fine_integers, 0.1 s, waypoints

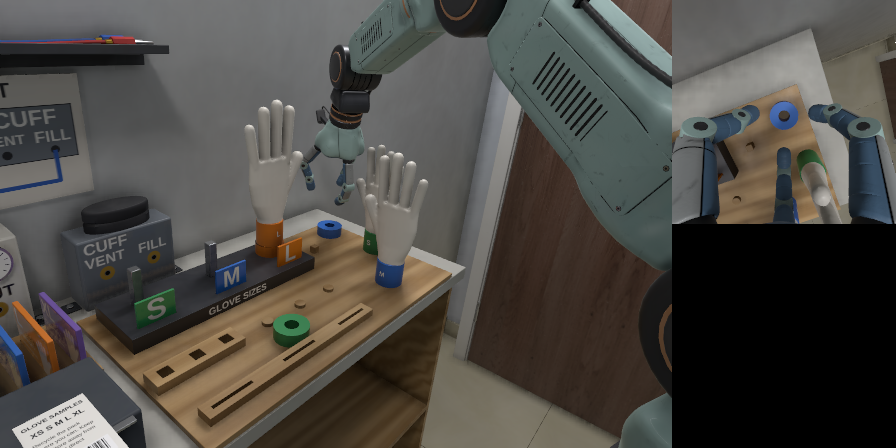R 581 -369 113, 24 -15 -96, -82 -56 -12, 62, tips 0 -39 147, 34 19 147, -33 19 147. Camera 83 372 424, 50 -77 -40, -82 -57 7
58130,-36864,11279,27229,-14630,4424,6156,0,-3891,14660,3403,1926,14685,-3319,1916,14664

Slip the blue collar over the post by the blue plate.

57917,-37026,9438,27201,-14583,4550,6123,0,-3853,14663,3412,1926,14680,-3349,1928,14669
